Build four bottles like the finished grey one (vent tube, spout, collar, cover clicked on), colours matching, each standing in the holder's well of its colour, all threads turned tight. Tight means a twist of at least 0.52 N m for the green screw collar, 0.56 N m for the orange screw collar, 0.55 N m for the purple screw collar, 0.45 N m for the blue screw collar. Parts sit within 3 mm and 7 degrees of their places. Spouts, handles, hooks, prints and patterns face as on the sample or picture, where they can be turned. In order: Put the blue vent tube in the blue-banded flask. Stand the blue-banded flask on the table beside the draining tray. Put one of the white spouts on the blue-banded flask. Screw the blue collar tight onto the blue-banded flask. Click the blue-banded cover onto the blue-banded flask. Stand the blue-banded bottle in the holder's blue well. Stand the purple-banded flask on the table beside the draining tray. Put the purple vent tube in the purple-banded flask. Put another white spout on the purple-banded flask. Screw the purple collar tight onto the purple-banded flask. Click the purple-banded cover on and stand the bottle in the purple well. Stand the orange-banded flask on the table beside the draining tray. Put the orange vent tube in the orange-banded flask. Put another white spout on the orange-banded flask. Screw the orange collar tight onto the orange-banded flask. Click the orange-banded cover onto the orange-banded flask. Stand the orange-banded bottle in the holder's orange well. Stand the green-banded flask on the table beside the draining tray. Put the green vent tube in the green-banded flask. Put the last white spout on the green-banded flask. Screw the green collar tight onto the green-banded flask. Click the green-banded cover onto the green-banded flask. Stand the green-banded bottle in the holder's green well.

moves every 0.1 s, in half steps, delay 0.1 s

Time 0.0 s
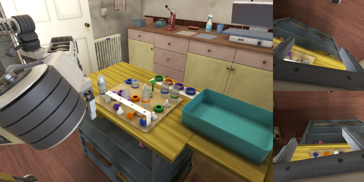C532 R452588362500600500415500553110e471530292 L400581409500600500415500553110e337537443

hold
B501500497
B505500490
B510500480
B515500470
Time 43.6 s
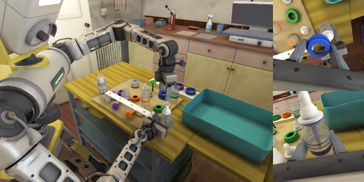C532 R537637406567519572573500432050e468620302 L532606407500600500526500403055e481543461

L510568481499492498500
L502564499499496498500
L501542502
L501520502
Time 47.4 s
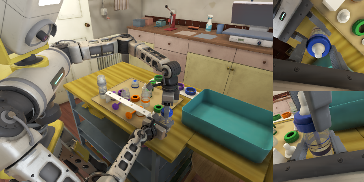C532 R537637406567519572573500432050e468620302 L534624402501600500524500597055e486558455

L498504501501542502500
hold
hold
hold
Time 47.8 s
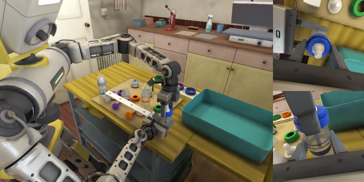C532 R537637406567519572573500432050e468620302 L534624402500600500564500577055e486558455

L500500500500500500500
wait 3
L498502501500496500510
L497502502501490502509
L498502501501468502500
L500502500500444500500
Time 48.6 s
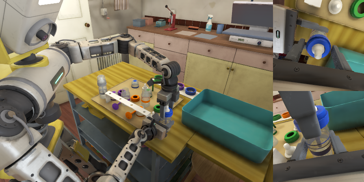C532 R537637406567519572573500432050e468620302 L534625402500600500562500579064e486558456

L500502500500418500500
L500500500500400500500
L500500500500390500500
L500500500500390500500
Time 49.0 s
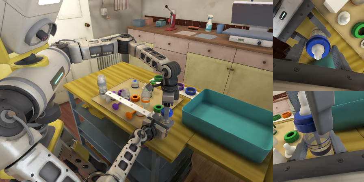C532 R537637406567519572573500432050e468620302 L534625402500600500510500599064e486559456

L500500500500390500500
L502500499500388500500e501490497
L502500499500388500500
L502500499500390500500
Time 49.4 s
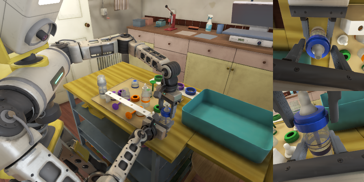C532 R537637406567519572573500432050e468620302 L534625402500600500434500575064e486558455

L500500500500390500500
L501500502502388499500
L501500502502388499500
L500500500500390500500
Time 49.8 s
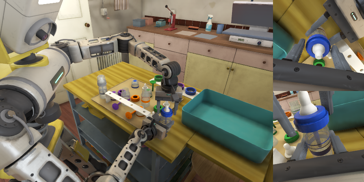C532 R537637406567519572573500432050e468620302 L534625402500600500401500514064e486557455

L499500498500390500500e501492497
L500500500500390500500
L500500500500390500500
L501500502500388500500
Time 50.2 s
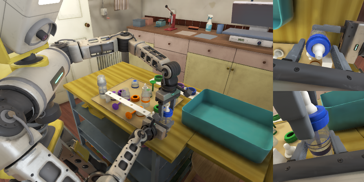C532 R537637406567519572573500432050e468620302 L534625402500600500429500430064e487556455

L500500500500388500500
L502500499500390500500
L500500500500390500500e501490497
L500500500500388500500
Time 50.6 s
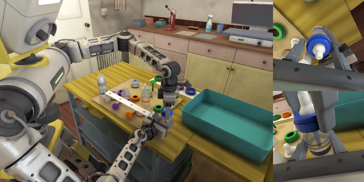C532 R537637406567519572573500432050e468620302 L534625402500600500503500400064e486555455

L500500500503388501500
L500500500501390502500
L500500500500390500500
L501502502500388500500
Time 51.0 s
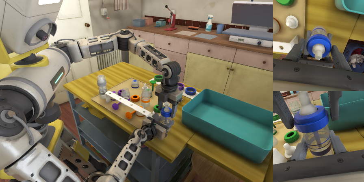C532 R537637406567519572573500432050e468620302 L534625402500600500568500427064e487553454

L501502502500388500500e501486495
L500500500502392499496
L499500498500408500500
L500500500500428500485
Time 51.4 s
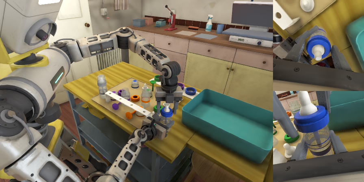C532 R537637406567519572573500432050e468620302 L534625403500600500600500509060e487551454

L501500502501456502500
L500500500501486502500
L500500500500520500500
L498500501500550500500
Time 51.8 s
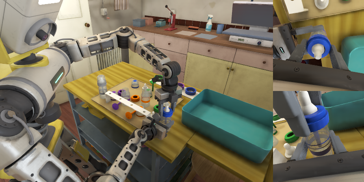C532 R537637406566519572573501432050e468620302 L534625402500600500590500543054e487550453

L500500500500578500500
L500502500501596502500
L500502500500602500500
L500502500500604500500
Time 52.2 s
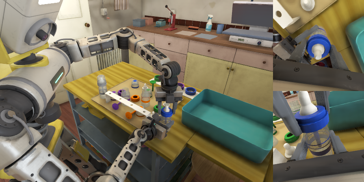C532 R537637406567519572573500432050e468620302 L534625402500600500600500501054e487552454

L500502500500606500500
L500502500500606500500
L500502500498604501500
L500502500498604501500
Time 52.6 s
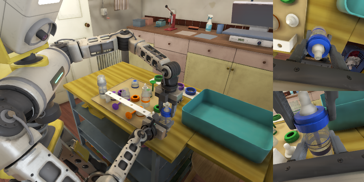C532 R537637406567519572573500432050e468620302 L534625402500600500566500425054e487554454

L500502500498604501500
L500502500498606501500e500500500
L500502500498606501500
L500502500498604501500
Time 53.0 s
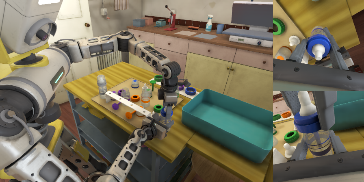C532 R537637406567520572573500432050e468620302 L534625402500600500495500400054e487555455

L498502501498604501500
L498502501498604501500
L500502500499606503500
L500502500499606503500
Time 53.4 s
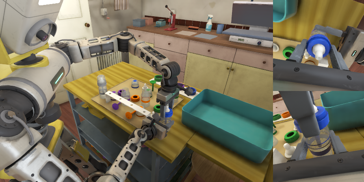C532 R537637406567520572573500432050e468620302 L534625402501600500427501432054e486556455

L498502501499604503500
L498502501499604503500
L498502501499604503500
L498502501499604503500e502500496
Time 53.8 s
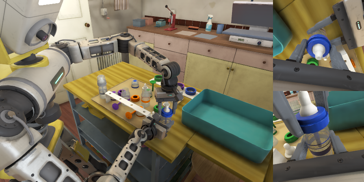C532 R537637406567520572573500432050e468620302 L534625402501600500400501492054e486557456

L498502501501606502500
L498502501501606502500
L498502501501604502500
L498502501501604502500
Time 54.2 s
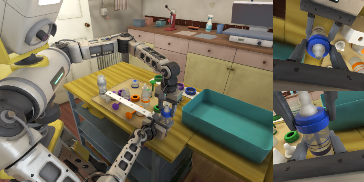C532 R537637406567519572573500432050e468620302 L534625402501600500423501564054e486558456

L498502501501606502500
L500502500501606502500
L500502500501604502500
L498502501501602502500
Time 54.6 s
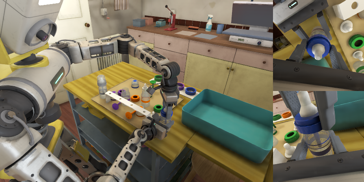C532 R537637406567519572573500432050e468620302 L534625402501600499500501600054e486559456

L498502501501588502500e501496497
L498502501501568502500
L500502500501538502500
L500502500501514502500
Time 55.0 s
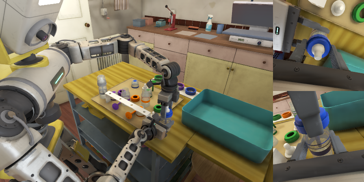C532 R537637406567519572573500432050e468620302 L534625402500600499559500581054e486559456

hold
hold
L498500501500498500510
L498500501500490500500
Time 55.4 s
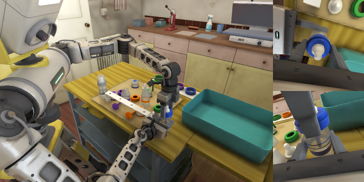C532 R537637406567519572573500432050e468620302 L534625402500600500564500577054e486559456

L500500500501470502500
L502500499501448502500
L502500499500424500500
L500500500500406500500
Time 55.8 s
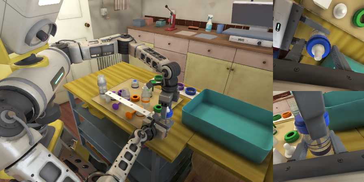C532 R537637406567519572573500432050e468620302 L534625402500600500540500592064e486559456

L501500502500398500500
L501500502500398500500
L500500500502398499500
L500500500500398500500e502492496
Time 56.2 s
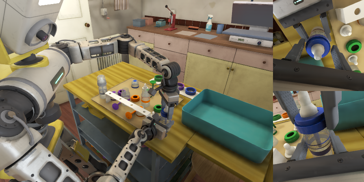C532 R537637406567519572573500432050e468620302 L534625403500600500468500595064e486559456

L502500499500396500500
L502500499500396500500
L500502500500398500500
L500500500500398500500
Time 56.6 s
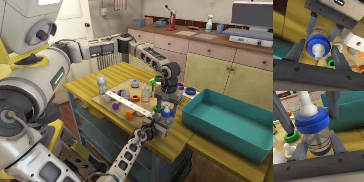C532 R537637406567519572573500432050e468620302 L534625402500600500416500554064e486558455

L500500500500398500500
L500500500500396500500
L500500500500396500500e501488497
L500500500500398500500
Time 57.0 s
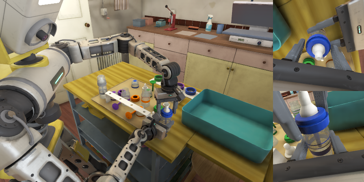C532 R537637406567519572573500432050e468620302 L534626402500600500402500482064e486557456

L502500499500398500500
L500500500501398502500
L500500500501396502500
L500500500500400500495
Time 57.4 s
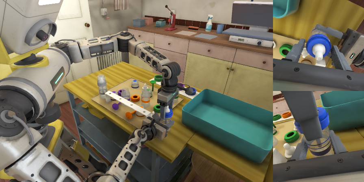C532 R537637406567519572573500432050e468620302 L534625402500600500449500414064e487556455

L501500502502414499500
L501500502502434499485
L500502500500460500500
hold
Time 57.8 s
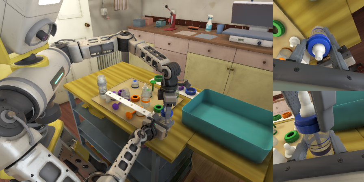C532 R537637406567519572573500432050e468620302 L534625402500600500500500400055e487555455

L500502500500518500500
L500502500500548500500
L500502500500576500500
L500502500500592500500
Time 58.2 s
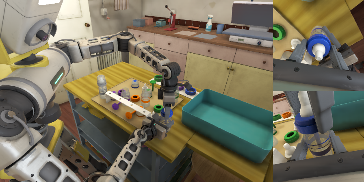C532 R537637406567519572573500432050e468620302 L534625402500600500484500401055e487555455

L500502500498600501500
L500502500498600501500
L500502500498600501500e500498500
L500502500498602501500
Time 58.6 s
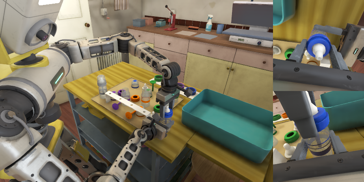C532 R537637406567519572573500432050e468620302 L534625403500600500428500430055e487557455

L499502498498602501500
L499502498498600501500
L499502498499600503500
L499502498499602503500
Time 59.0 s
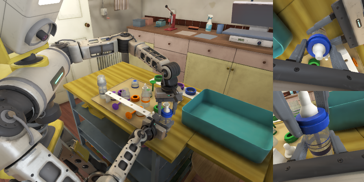C532 R537637406567519572573500432050e468620302 L534626403501600500400501506055e486557455

L497502499499602503500
L497502499499598503500
L497502499499584503500
L497502499499568503500
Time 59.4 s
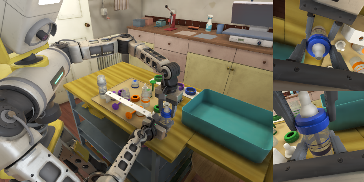C532 R537637406567519572573500432050e468620302 L534626402501600500424501565055e486558456

L497502499499560503500
L497502499499556503500
L497502499499548503500
L498502501501542502500
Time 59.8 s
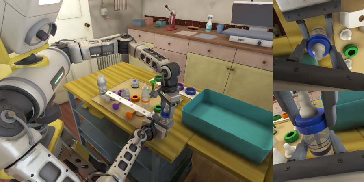C532 R537637406567519572573500432050e468620302 L534626402501600500461501592055e486559456

L498502501501540502500
L498502501501538502500e501494497
L498502501501534502500
L499502503501528502500
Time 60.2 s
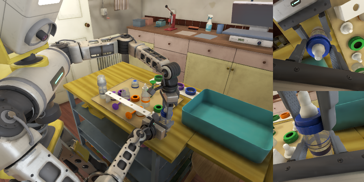C532 R537637405568519570572500430050e467621302 L534626402500600499486501599055e486559456

L499502503500520500500
hold
hold
L501502502502508499514
